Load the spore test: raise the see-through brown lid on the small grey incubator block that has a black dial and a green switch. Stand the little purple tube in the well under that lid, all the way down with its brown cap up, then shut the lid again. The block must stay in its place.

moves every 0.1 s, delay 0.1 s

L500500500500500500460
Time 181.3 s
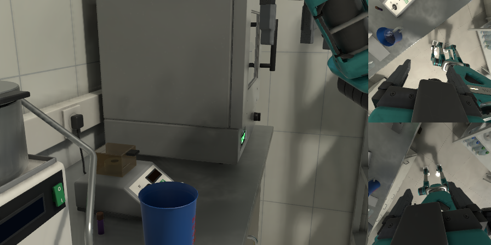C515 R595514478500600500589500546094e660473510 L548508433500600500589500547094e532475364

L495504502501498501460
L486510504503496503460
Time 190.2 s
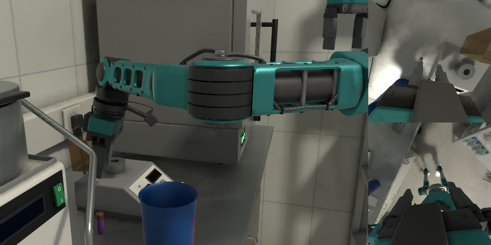C515 R595514478500600500589500546094e660473510 L451578429478598502509500600034e508521372

L504527483
L501519492
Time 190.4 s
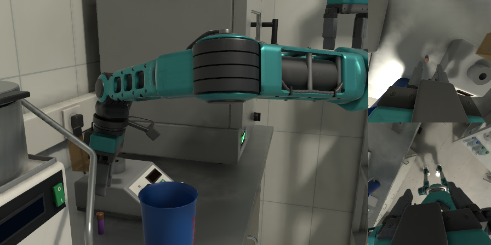C515 R595514478500600500589500546094e660473510 L452584424482598501505500600034e510513369

L501509497
L501503499
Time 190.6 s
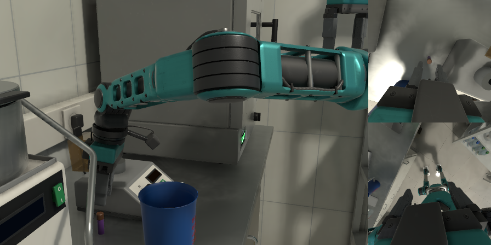C515 R595514478500600500589500546094e660473510 L452588422482598501505500600034e510513369

L500500500500499500500
hold
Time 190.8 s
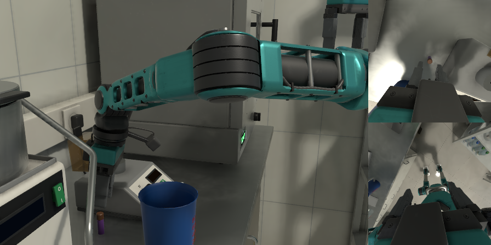C515 R595514478500600500589500546094e660473510 L453588422482598501505500600034e510513369

hold
L498507501
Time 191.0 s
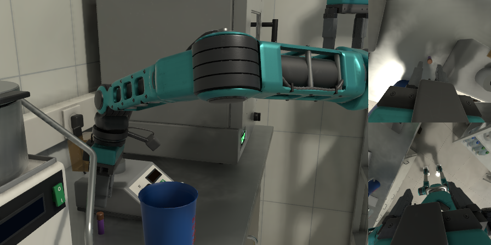C515 R595514478500600500589500546094e660473510 L453588422482598501504500600034e510513369

L497513501
L496518500
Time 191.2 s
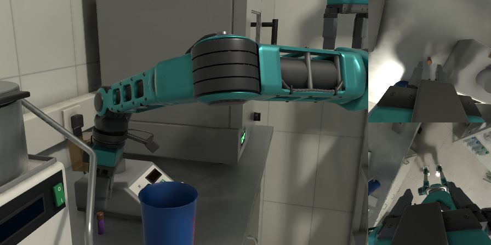C515 R595514478500600500589500546094e660473510 L452590423483598501504500600034e509514370

L496520500
L497518500
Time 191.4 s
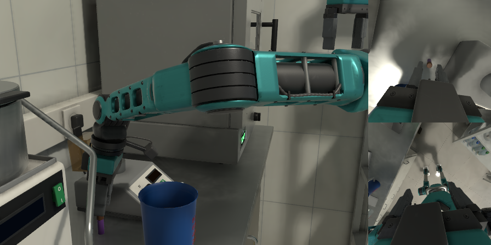C515 R595514478500600500589500546094e660473510 L451594422482598501504500600034e509517370

L497512500
L499506500
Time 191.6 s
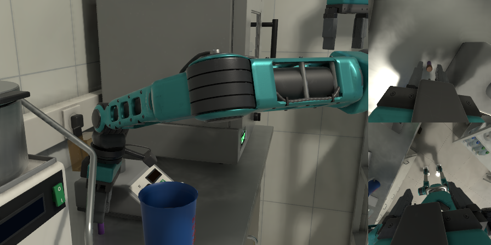C515 R595514478500600500589500546094e660473510 L451598423483598501504500600034e508520371

hold
hold
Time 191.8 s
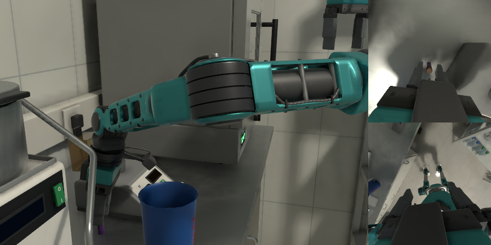C515 R595514478500600500589500546094e660473510 L450599423482598501504500600034e508521371

L500500500500500500478
hold
hold
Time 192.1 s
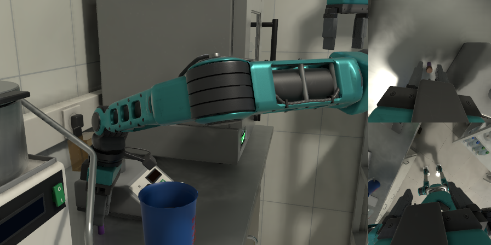C515 R595514478500600500589500546094e660473510 L450599423482598501504500600034e508521371

hold
hold
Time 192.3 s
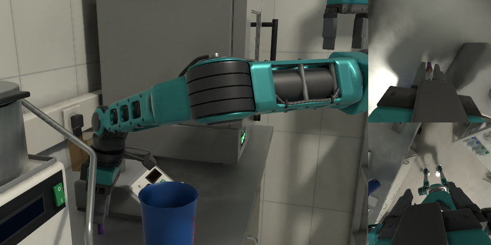C515 R595514478500600500589500546094e660473510 L450599422482598501504500600017e508521371

hold
hold
L500500500500500500496
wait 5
L500489501
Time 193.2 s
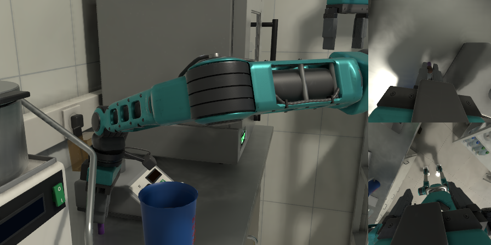C515 R595514478500600500589500546094e660473510 L450599423482598501504500600015e508521371

L500476503500501500500
L500463507500503500500
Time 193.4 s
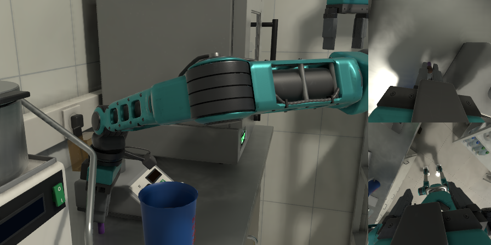C515 R595514478500600500589500546094e660473510 L450597423482598501504500600015e508520371

L501456515500506500500
L502456523499508500500
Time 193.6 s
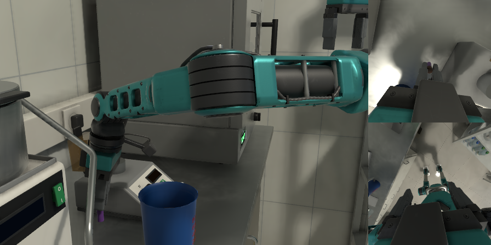C515 R595514478500600500589500546094e660473510 L450589424482598502506499600015e509518371

L502460530500508499500
L501467537500508499500
